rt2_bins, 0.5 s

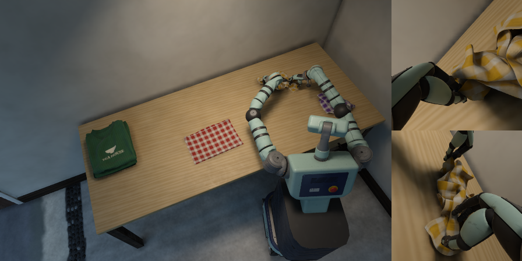R 772 -25 843, 1 2 -100, 62 78 2, 40, tips 11 13 104, 19 67 107, 2 65 106. L 785 168 847, 2 1 -100, -93 -36 -2, 0, tips 12 -34 105, 19 -41 105, 4 -38 106. Base. Camera -452 547 2394, 51 7 -86, -3 -100 -9

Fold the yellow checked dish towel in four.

0 130 128 114 128 129 151 133 129 128 128 127 126 127 128 128 128 128 128 128 128 128 128 255 128 128 128 128 128 128 128 128 128 128 128 128
